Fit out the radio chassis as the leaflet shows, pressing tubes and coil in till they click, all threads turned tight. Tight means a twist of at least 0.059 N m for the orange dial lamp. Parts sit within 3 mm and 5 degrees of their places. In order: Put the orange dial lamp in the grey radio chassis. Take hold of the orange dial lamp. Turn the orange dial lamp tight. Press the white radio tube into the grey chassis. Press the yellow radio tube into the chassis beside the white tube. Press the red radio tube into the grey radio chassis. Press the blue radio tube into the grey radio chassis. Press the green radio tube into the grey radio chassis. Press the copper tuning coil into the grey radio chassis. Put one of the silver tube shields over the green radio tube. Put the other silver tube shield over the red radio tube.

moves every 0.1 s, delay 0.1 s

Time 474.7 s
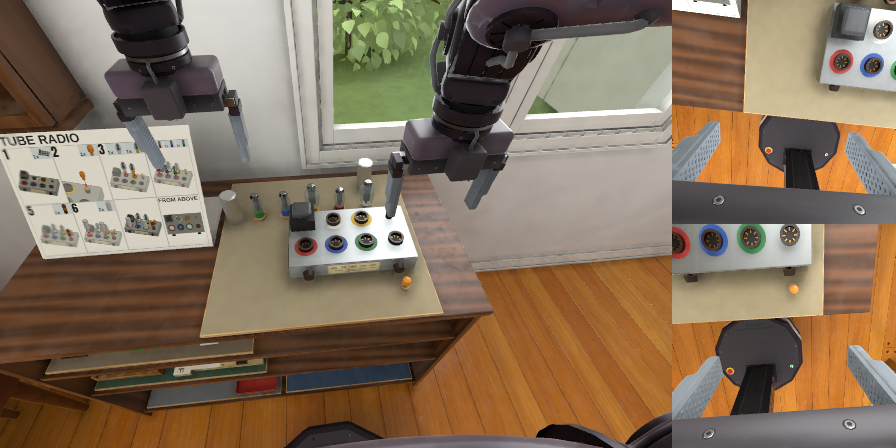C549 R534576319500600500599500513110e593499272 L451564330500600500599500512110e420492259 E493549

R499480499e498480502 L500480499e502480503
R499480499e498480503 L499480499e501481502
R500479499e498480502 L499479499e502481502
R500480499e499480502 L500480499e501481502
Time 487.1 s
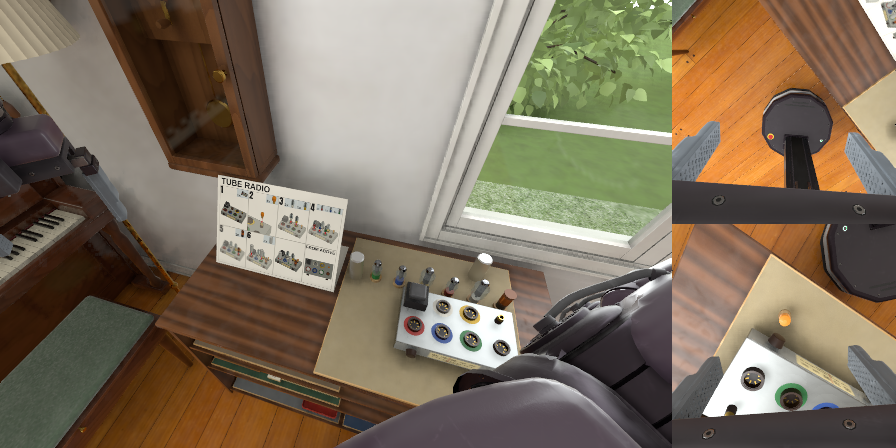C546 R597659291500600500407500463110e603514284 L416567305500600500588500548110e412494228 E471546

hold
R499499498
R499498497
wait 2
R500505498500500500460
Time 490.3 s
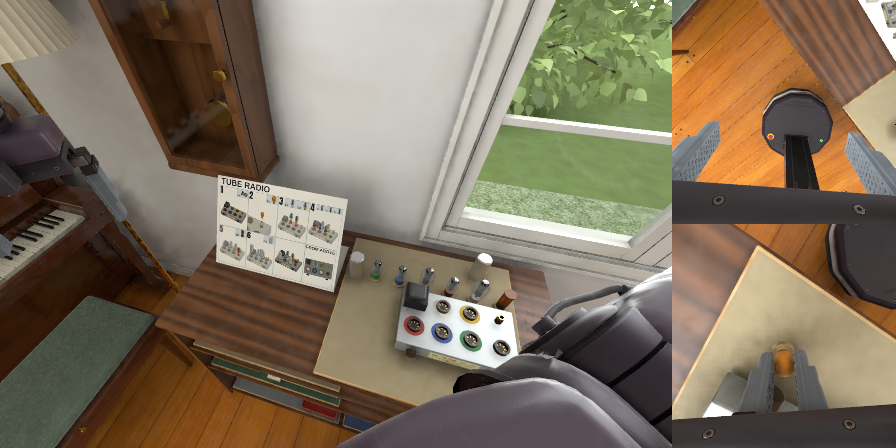C546 R597693290500600500407500463017e612549292 L416567305500600500588500548110e412494228 E471546

R500492499500500500504
R500485500
R500473503501496500500
R502463509501490500500
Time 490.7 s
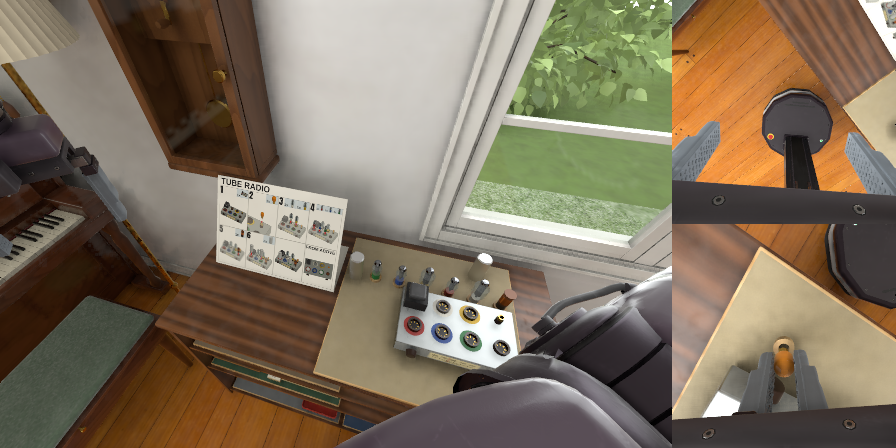C546 R597684291500600500409500459017e611542292 L416567305500600500588500548110e412494228 E471546

R506463521500479500500
R509471534499467500500
R511481543499459500500
R513489547500455500500
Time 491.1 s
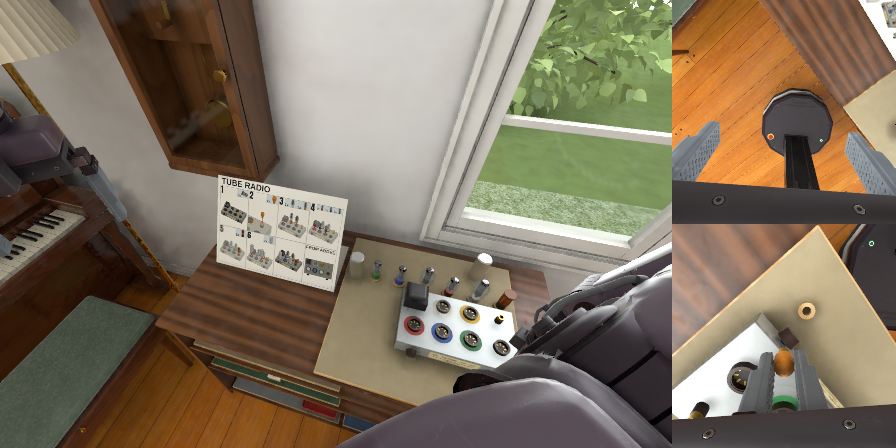C546 R601673305500600500435500424017e608530291 L416568305500600500588500548110e412494228 E471546

R513493548500454500500
R513493547500454500500e500508505
R511493542500458500500
R509494536501464500500
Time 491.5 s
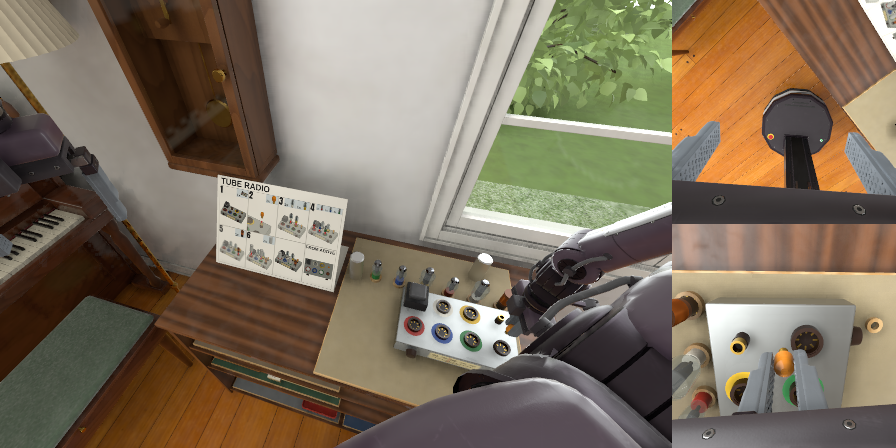C546 R607670327500600500504500400017e607532293 L416567305500600500588500548110e412494227 E471546

R506499523501477500500
R503504511500488500500
R501504504
hold
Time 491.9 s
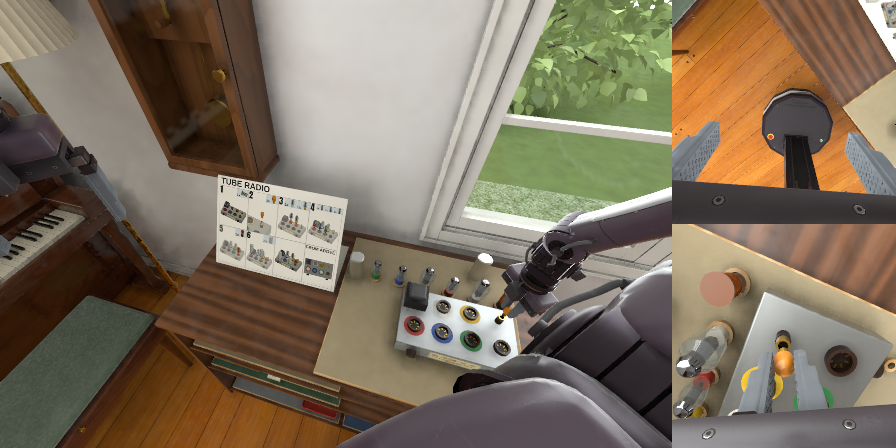C546 R608671332500600500521500402017e607535295 L416567305500600500588500548110e412494227 E471546

hold
R500498498
hold
R500500498
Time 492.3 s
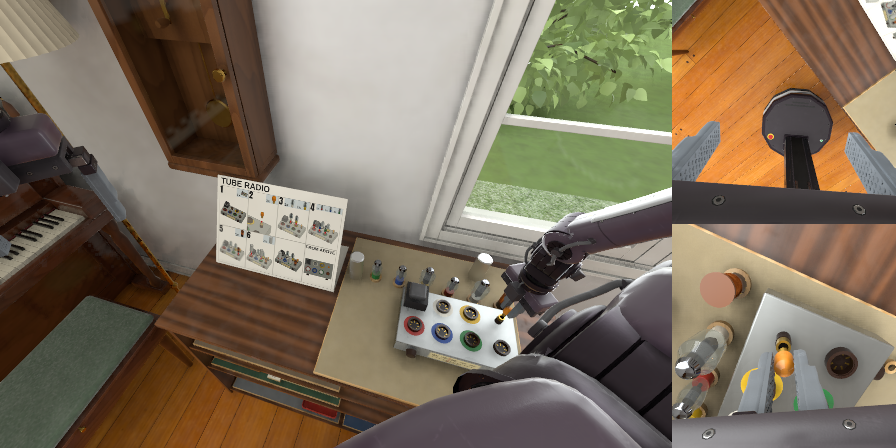C546 R609671333500600500521500402017e607535295 L416567305500600500588500548110e412494227 E471546

R499502499
R499504499
R500505498
R500506498
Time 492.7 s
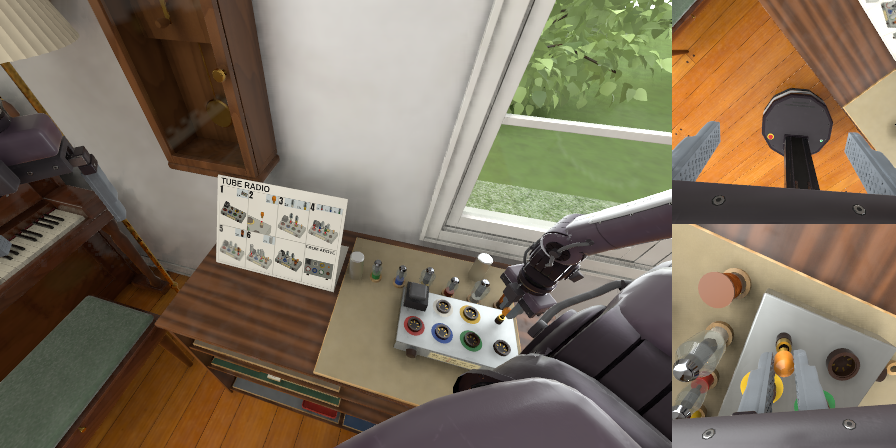C546 R609673332500600500521500402017e608537295 L416567305500600500588500548110e412494227 E471546

R500505498
R500502499
R500500498
hold
hold
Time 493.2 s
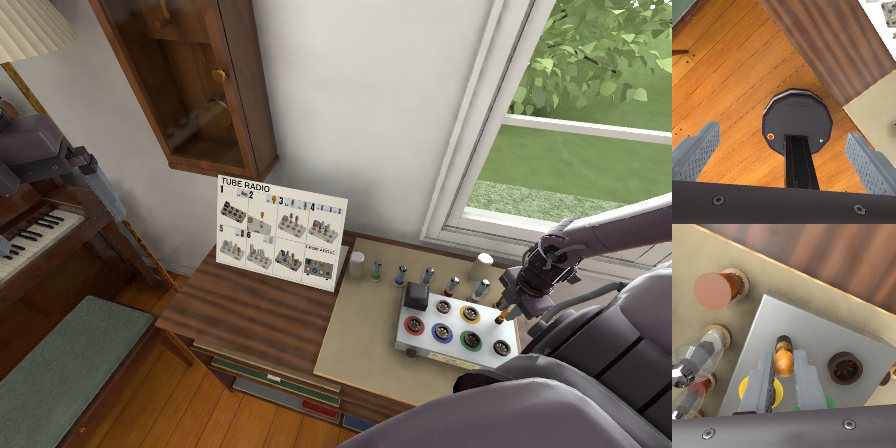C546 R609675333500600500521500402017e608539295 L416567305500600500588500548110e412494227 E471546

R499500498500517500500
R499500498500535500500
R499500498500546500500
R499500498501553500500
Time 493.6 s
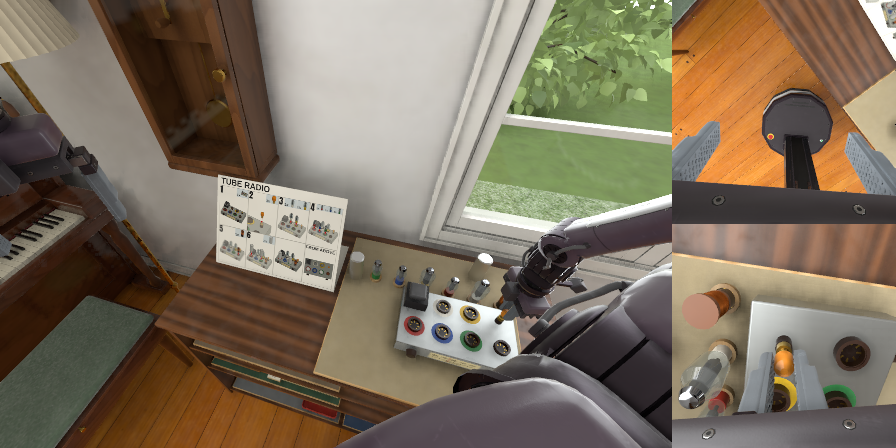C546 R608675333500600500476499403017e609539294 L416567305500600500588500548110e412494227 E471546

R499500498501555500500
R499500499500556500500
R499500499500556500500
R499500499500555499500
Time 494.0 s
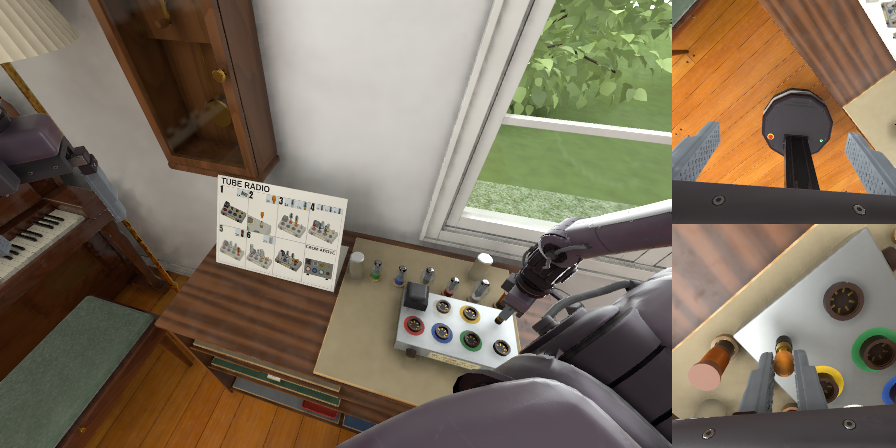C546 R608675332500600500412499453017e610540293 L416567305500600500588500548110e412494227 E471546

R499500499500555499500
R499500499501555500500
R500500500501556500500
R500500500500556500500
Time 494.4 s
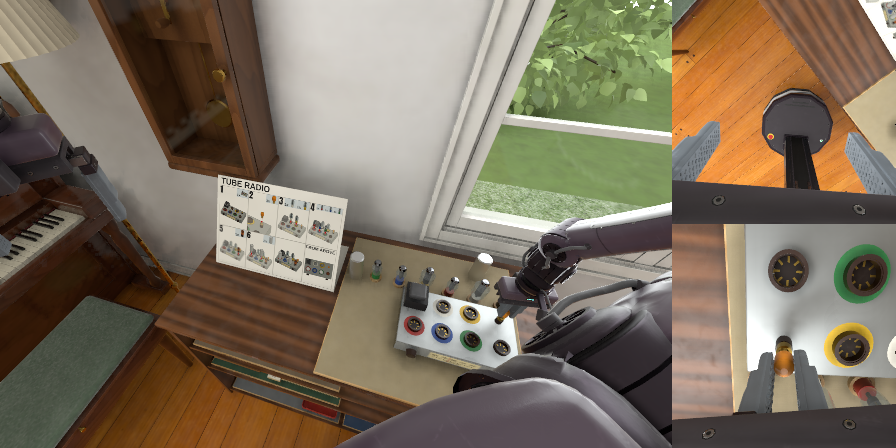C546 R608675333500600500406500535017e611541291 L416567305500600500588500548110e412494228 E471546

R500500500500555499500
R500499500500555499500
R500499500500555500500
R501499500500555500500
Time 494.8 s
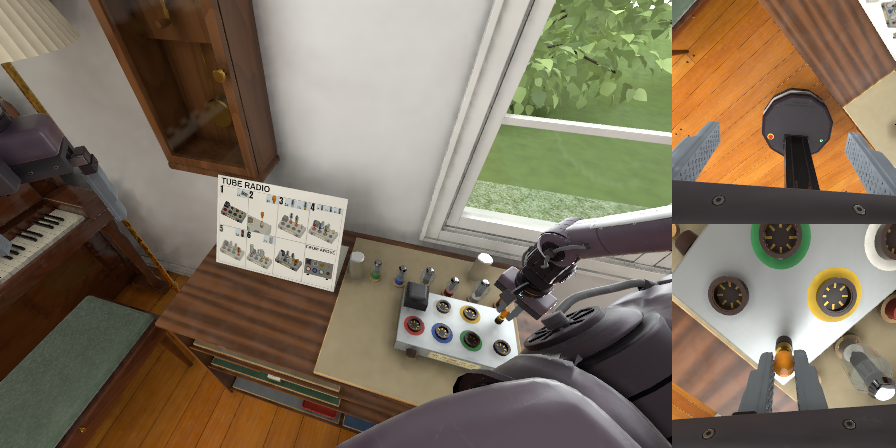C546 R608675333499600500474500596016e612542290 L416567305500600500588500548110e412494228 E471546

R501499500500555499500
R501499499500555499500
R501499499500555499500
R501499499500555500500
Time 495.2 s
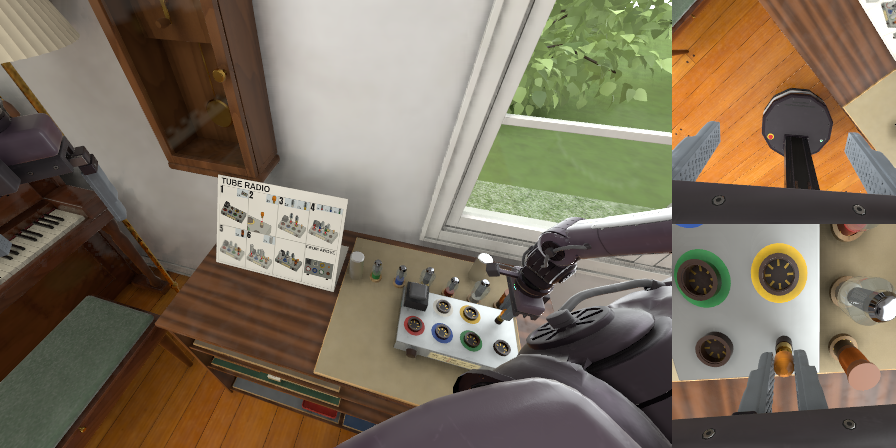C546 R608675333500600500545500589017e613543289 L416567305500600500588500548110e412494227 E471546

R501499499500555500500
R501499499500555499500
R501499499500555499500
R501499498500555500500
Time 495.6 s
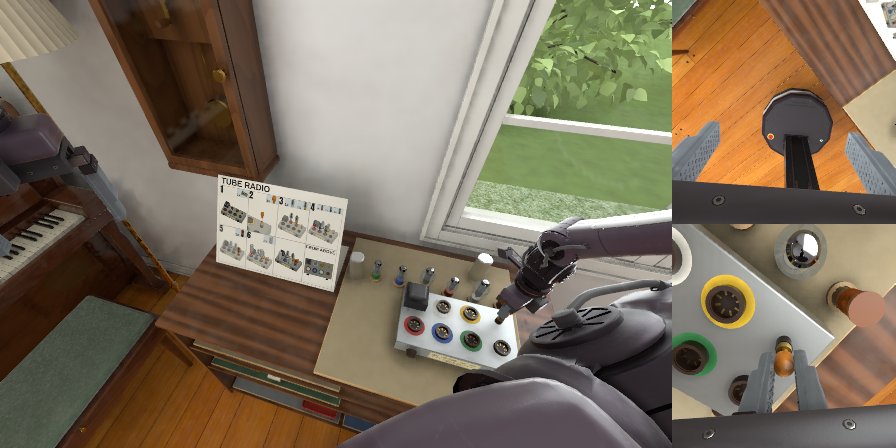C546 R608675333500600500597500526017e613544288 L416567305500600500588500548110e412494227 E471546

R501499498500555500500
R501499498500554500500
R501499498500549500500
R500499498500541500500
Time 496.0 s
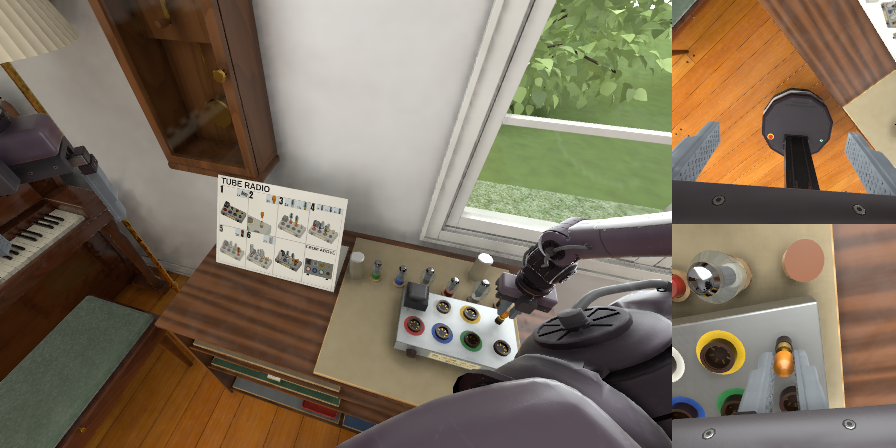C546 R609675333500600500586500448017e614545287 L416567305500600500588500548110e412494227 E471546

R500499498500524499500
R500499498500508500500
hold
hold
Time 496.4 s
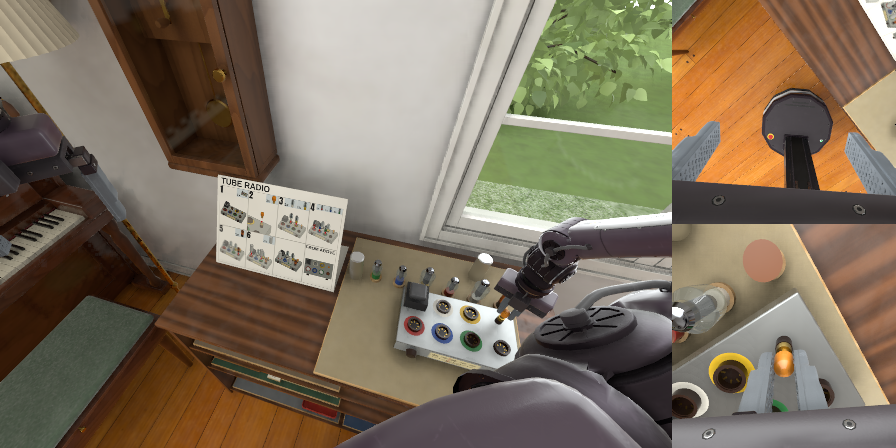C546 R609675333500600500572500431017e614545287 L416567305500600500588500548110e412494227 E471546

R500499498500500499512
hold
R500499498500500500500
hold
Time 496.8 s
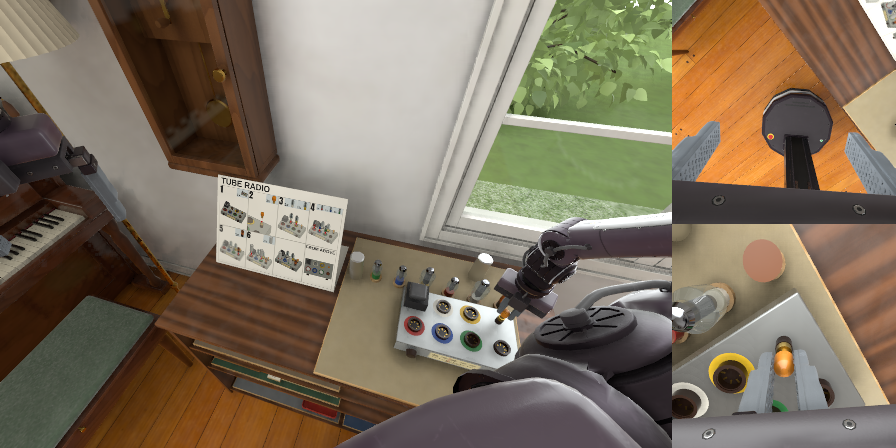C546 R609675332500600500572500431028e614545287 L416567305500600500588500548110e412494227 E471546

hold
hold
R499499499500497500500
R499499499500482500500e501503499
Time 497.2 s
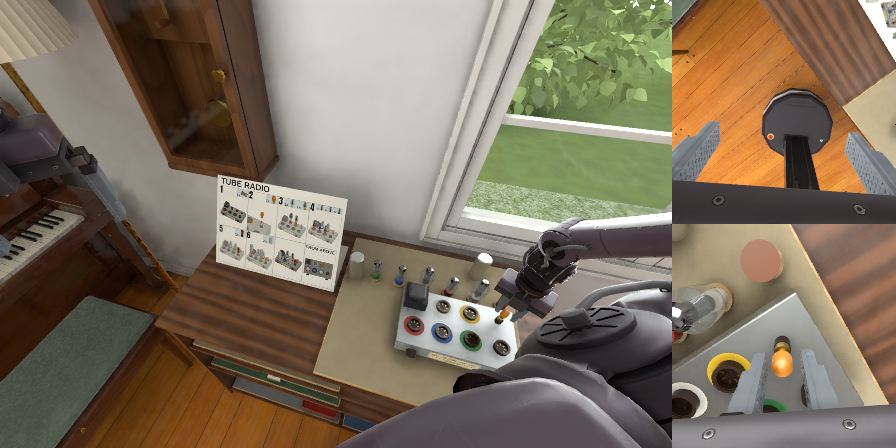C546 R609675333500600500573500432029e614545287 L416567305500600500588500548110e412494227 E471546

R499499499500465500500
R499499499500453500500
R500499498500447500500
R500499499500444500500
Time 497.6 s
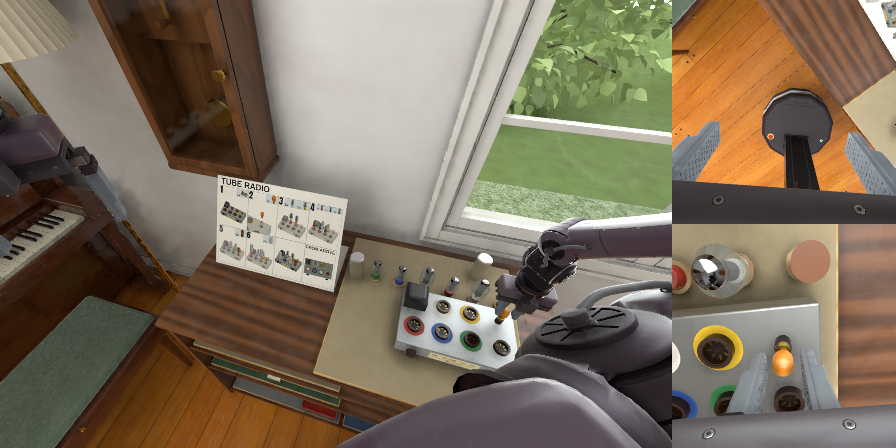C546 R608675333500600500600500492029e614545288 L416567305500600500588500548110e412494227 E471546

R500499499500443500500
R499499499500443500500
R499499499500443500500
R500499498500444500500
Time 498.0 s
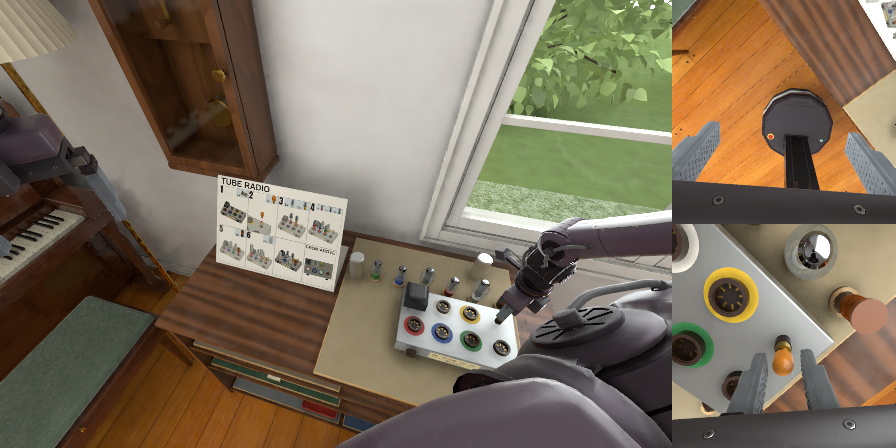C546 R608675333500600500571500571029e613544289 L416567305500600500588500548110e412494227 E471546

R500499499500444500500
R499499499500443500500
R500499499500443500500
R500498499500444500500
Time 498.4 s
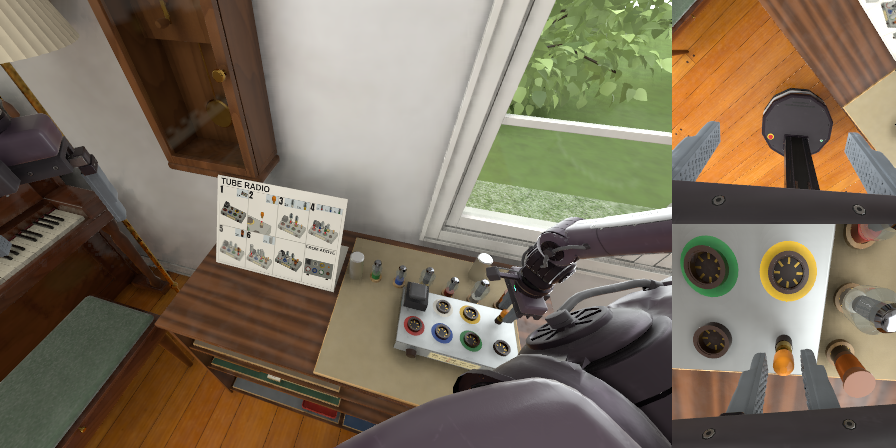C546 R608675333500600500492500600029e612543290 L416567305500600500588500548110e412494227 E471546

R500498499500444500500
R500499498500443500500
R499499498500443501500e500500500
R499499499500444501500
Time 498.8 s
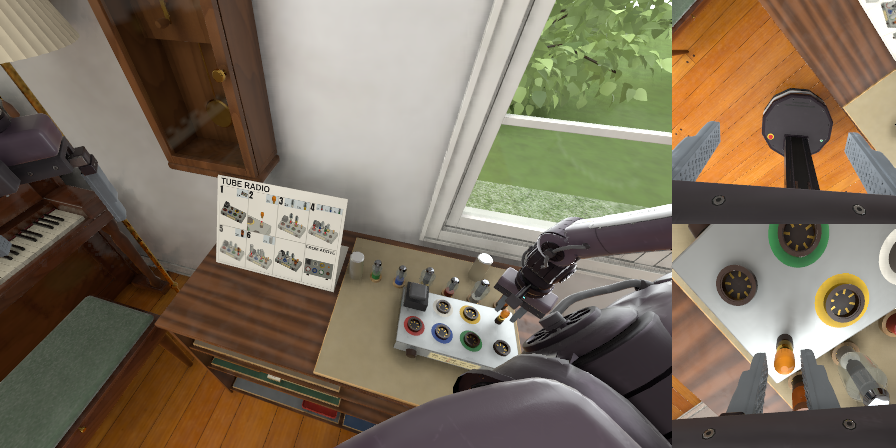C546 R608675332500600499419500558029e612542291 L416567305500600500588500548110e412494227 E471546

R500499499501444500500
R500499498501443500500
R499499498500443500500
R499499499500444500500
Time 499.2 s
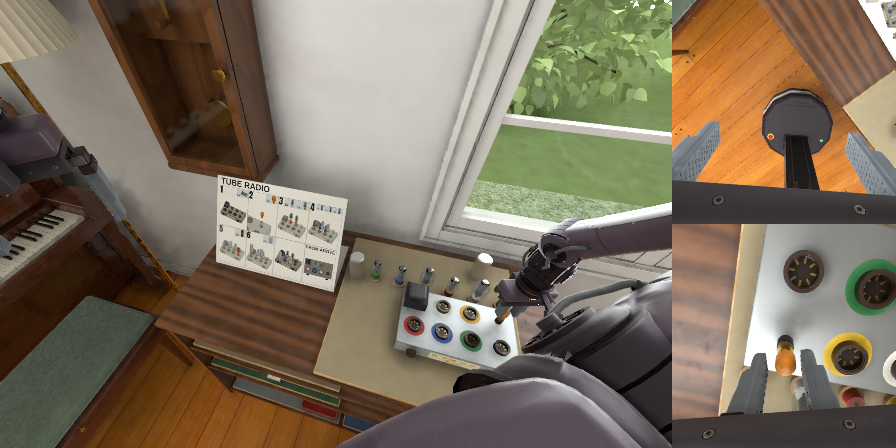C546 R608675333500600500403500476029e611541292 L416567305500600500588500548110e412494227 E471546

R500499499500444500500
R500499499500443500500
R500499499500443500500
R500499498500444500500
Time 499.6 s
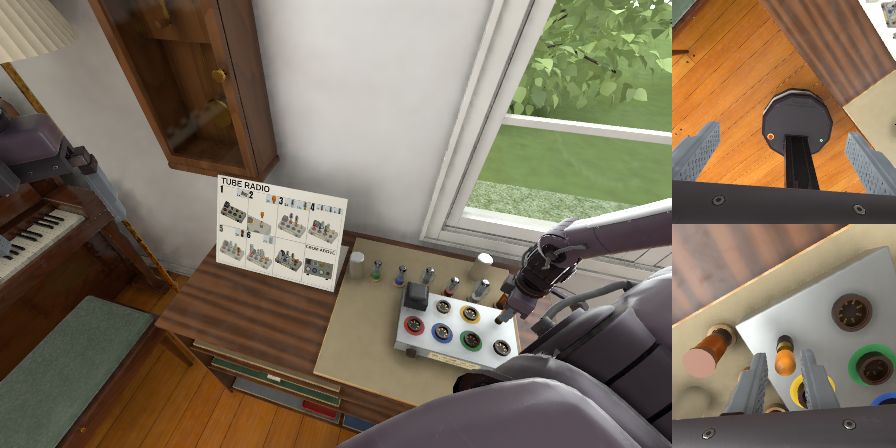C546 R609675333500600500465500406029e609540294 L416567305500600500588500548110e412494227 E471546

R499499498500444500500
R499499499500449500500
R500499499500458500500e499501502
R500499499500476500500
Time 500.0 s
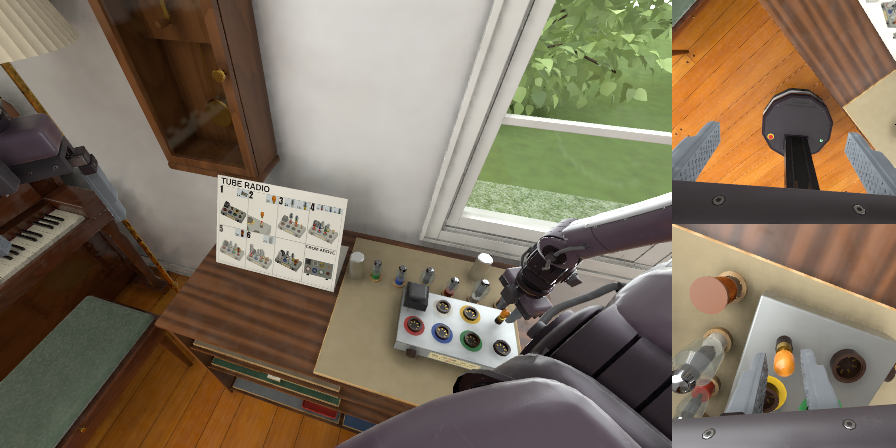C546 R609675333500600500533500406029e608539296 L416567305500600500588500548110e412494227 E471546

R499499499500492500500
hold
R500499498
R500499498500500500482
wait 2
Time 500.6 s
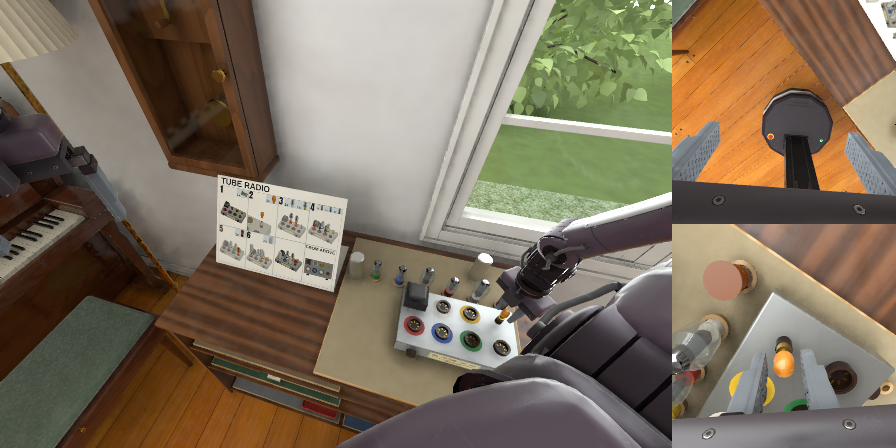C546 R608675333500600500537500407022e608539296 L416567305500600500588500548110e412494227 E471546

hold
hold
hold
R499499499500503500493
R499499499500518500500
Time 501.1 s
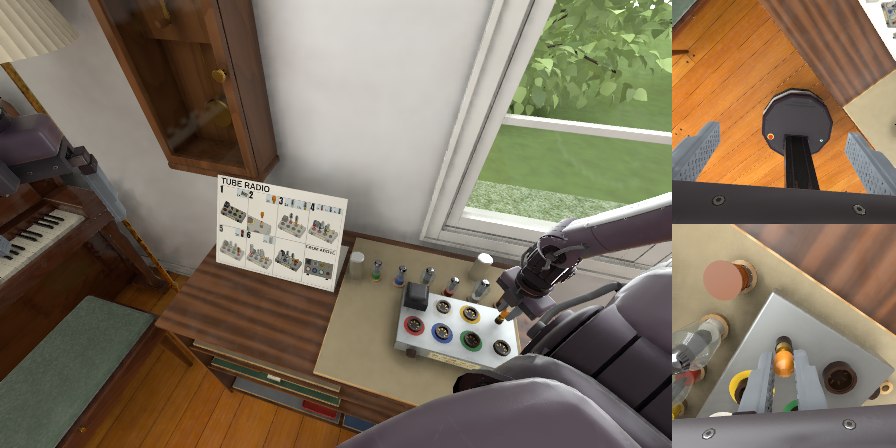C546 R609675333500600500536500407017e608539296 L416567305500600500588500548110e412494227 E471546

R500499499501534500504
R500499499501545500500
R500499499501551500500
R500499499501553500500
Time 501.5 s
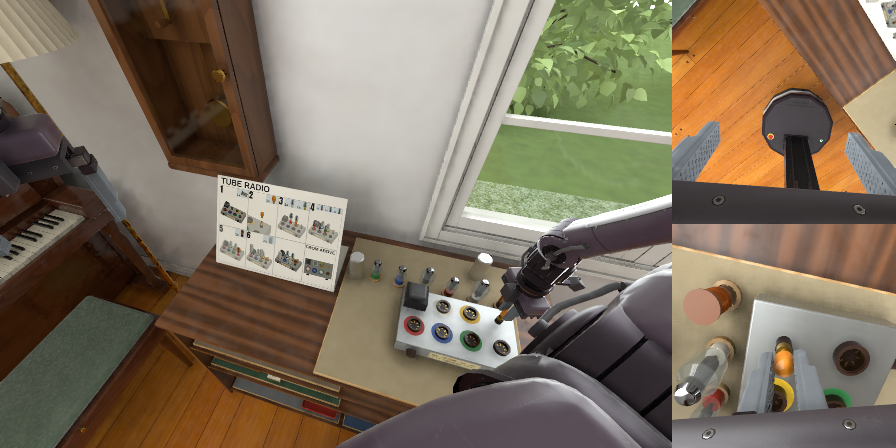C546 R608675333500600500472500404017e609540294 L416567305500600500588500548110e412494227 E471546

R500499499501554500500
R500499499500554500500
R500499500500554499500
R500499500501554499500
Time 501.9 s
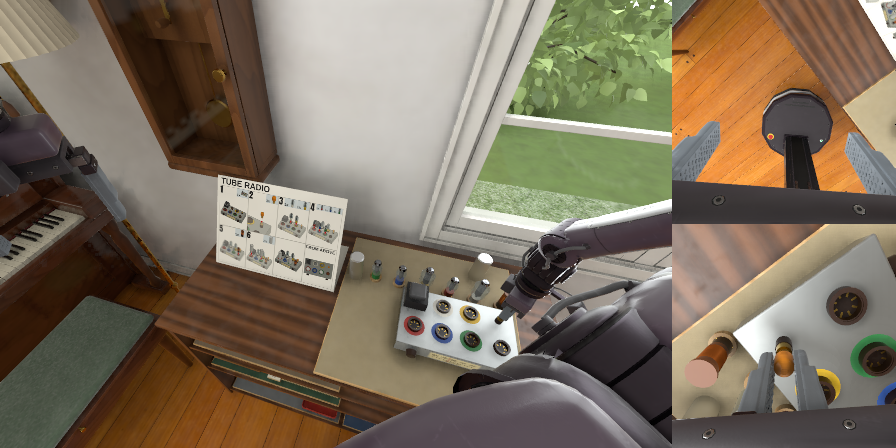C546 R608675332499600499415499447017e610541293 L416567305500600500588500548110e412494227 E471546

R500499500501554499500
R500499500501554499500
R500499500501554499500
R501499500500554499500
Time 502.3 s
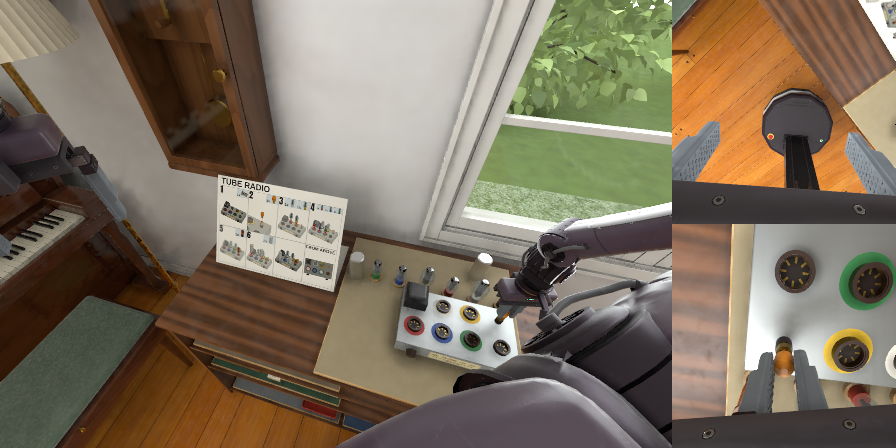C546 R608675333500600500403500526017e611542291 L416567305500600500588500548110e412494228 E471546

R501499500500554500500
R501499500501554499500
R501499499500554499500
R501499499500554499500
